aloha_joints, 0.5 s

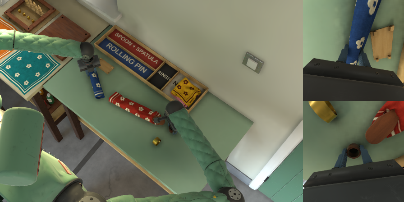R joints 66 41 -91 105 67 -78 91, 700 -141 18, 0 0 -100, 42 91 0, 39. L joints 66 64 -93 106 72 -69 -75, 679 405 15, 1 0 -100, 86 -51 1, 30. Torso joints 735. Base. Camera 16 -562 1809, 36 30 -88, 64 -77 0
[1.159, 1.113, -1.629, 1.848, 1.256, -1.203, -1.309, 0.27, 1.147, 0.722, -1.592, 1.829, 1.175, -1.364, 1.588, 0.35, 0.735, 0.000, 0.000, 0.000]

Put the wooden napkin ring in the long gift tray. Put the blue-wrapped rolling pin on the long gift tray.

[1.176, 1.126, -1.614, 1.869, 1.272, -1.231, -1.302, 0.18, 1.164, 0.729, -1.576, 1.847, 1.193, -1.389, 1.591, 0.23, 0.735, 0.000, 0.000, 0.000]
